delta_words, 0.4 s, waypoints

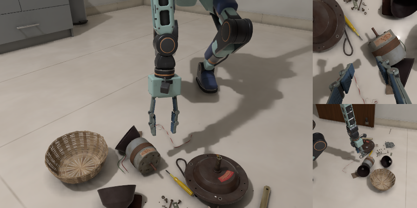R 24 504 662, -1 98 -20, -97 -6 -25, 58. Camera 636, 0 53 85, 100 0 0

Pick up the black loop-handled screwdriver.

R right 60 down 60 near 27 tipaway 7 ccw 6 tipright 1 close 6
